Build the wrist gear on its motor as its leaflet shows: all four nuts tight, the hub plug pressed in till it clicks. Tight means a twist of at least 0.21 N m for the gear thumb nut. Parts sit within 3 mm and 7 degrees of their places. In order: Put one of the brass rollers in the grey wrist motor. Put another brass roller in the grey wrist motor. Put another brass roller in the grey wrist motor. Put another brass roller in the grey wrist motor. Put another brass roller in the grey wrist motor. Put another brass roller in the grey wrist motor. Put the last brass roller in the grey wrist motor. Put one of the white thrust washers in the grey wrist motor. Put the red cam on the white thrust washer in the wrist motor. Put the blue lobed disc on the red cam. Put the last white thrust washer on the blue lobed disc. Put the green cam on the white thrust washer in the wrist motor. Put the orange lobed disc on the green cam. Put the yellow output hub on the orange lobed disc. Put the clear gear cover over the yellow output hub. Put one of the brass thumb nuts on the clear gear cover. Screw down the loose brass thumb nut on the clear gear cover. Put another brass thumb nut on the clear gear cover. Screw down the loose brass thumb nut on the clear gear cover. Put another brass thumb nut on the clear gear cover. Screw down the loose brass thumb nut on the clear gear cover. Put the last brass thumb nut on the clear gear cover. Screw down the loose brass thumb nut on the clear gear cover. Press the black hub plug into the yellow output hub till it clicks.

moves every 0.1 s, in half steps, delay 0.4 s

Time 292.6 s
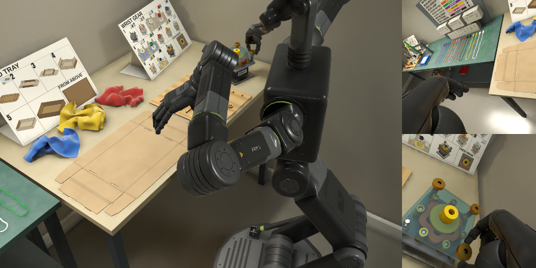C540 R555731679500600500443500582021t513521624i516570625m507544565r490542557l478541552e622640621 L483669466500600500600500507096t515512623i521394624m504394625r487393622l472396602e501639391

hold
R491486494m500500501r500500502l500500502
R477466486m500500501r500500501
R452458468
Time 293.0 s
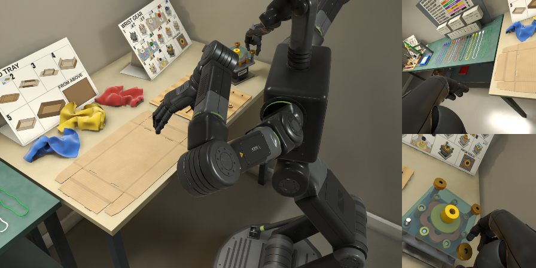C540 R555732679500600500442500581027t514517625i515575625m506543572r490541563l478539557e622640621 L483669466500600500600500507096t515512623i521394624m504394625r487393622l472396602e501639391

R421470447500498500500
R398490431500496500500
R389504427
R389512427500496500500
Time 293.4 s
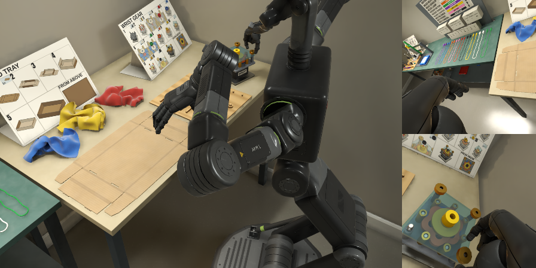C540 R550726676500600500442500582026t515518624i515575625m506543574r490540566l478539560e622639620 L483669466500600500600500507096t515512623i521394624m504394625r487393622l472396602e501639391

R389518425
R389524425500496500500
R389530425
R391536428502498500500
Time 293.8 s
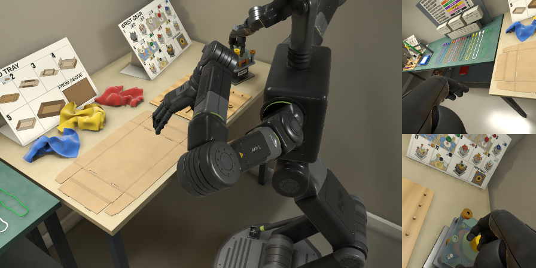C540 R532726664500600500441500580026t515518624i515575625m506543574r490540566l478539560e618644625 L483670466500600500600500507096t515512623i521394624m504394625r487393622l472396602e501639391

R393542426500496500500
R400550431
R405558434500496500500
R423562447
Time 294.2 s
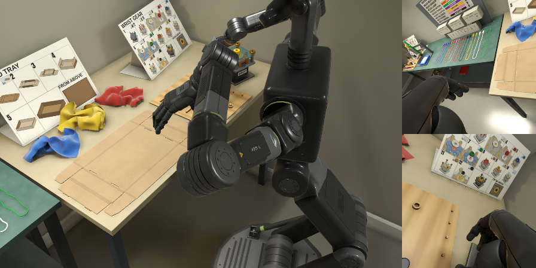C540 R510731648500600500439500579026t515518624i515575625m506543574r490540566l478539560e604660636 L483669466500600500600500507096t515512623i521394624m504394625r487393622l472396602e501639391

R447566463
R470556479
R488528490
hold
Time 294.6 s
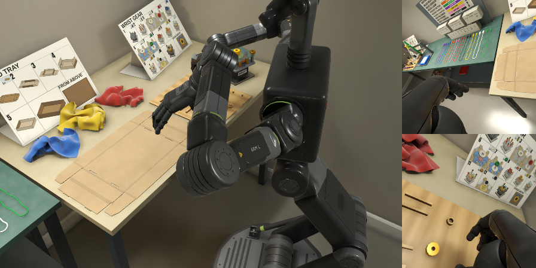C540 R489744634500600500437500577026t515518624i515575625m506543574r490540566l478539560e580686640 L482670466500600500600500507096t515512623i521394624m504394625r487393622l472396602e501639391

hold
hold
hold
hold
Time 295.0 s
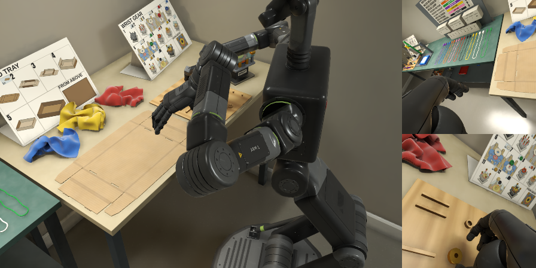C540 R485751631500600500437500577026t515518624i515575625m506543574r490540566l478539560e575692638 L482670466500600500600500507096t515512623i521394624m504394625r487393622l472396602e501639391

R500500502
hold
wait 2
R500520498e498500500
R500540498500498500500
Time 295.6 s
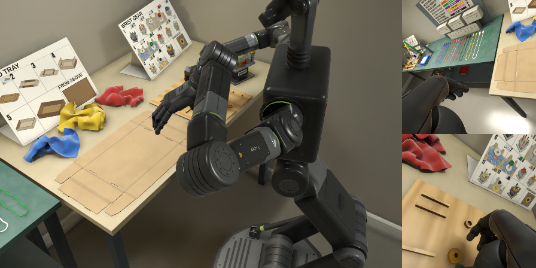C540 R485751631500600500437500577026t515518624i515575625m506543574r490540566l478539560e575692638 L482670466500600500600500507096t515512623i521394624m504394625r487393622l472396602e501639391

R500546498
R500536498
R500520500
hold
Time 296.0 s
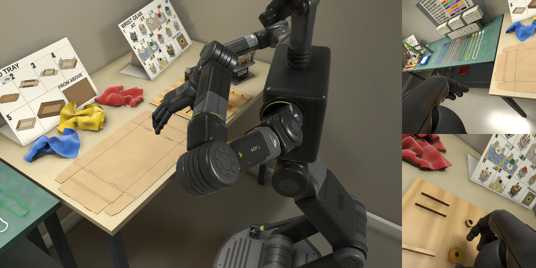C540 R485755631500600500436500577026t515518624i515575625m506543574r490540566l478539560e575692638 L482670466500600500600500507096t515512623i521394624m504394625r487393622l472396602e501639391

hold
R500498498
hold
hold
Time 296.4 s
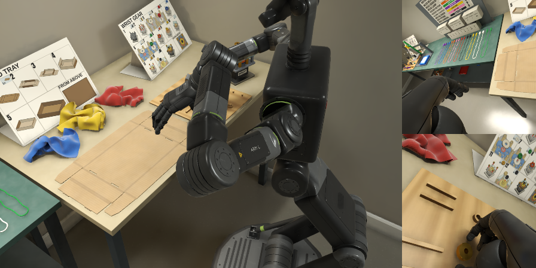C540 R485760631500600500436500577026t515518624i515575625m506543574r490540566l478539560e574694638 L482670466500600500600500507096t515512623i521394624m504394625r487393622l472396602e501639391

Rt500503500i499498500
Rt500505500i499495500
Rt500505500i500495500
Rt500505500i500495500
Rt500505500i500495500
Ri500495500
Rt500505500i500495500
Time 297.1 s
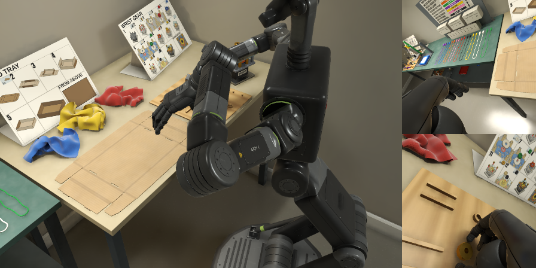C540 R485760631500600500436500577022t515521625i515573625m506543574r490540566l478539560e574694638 L482670466500600500600500507096t515512623i521394624m504394625r487393622l472396602e501639391

Rt500505500i500494500
Rt500500499i500497500
Rt501505498i501494498m500500499l501500499
Rt501511497i502489497m500500497r500500497l501500497
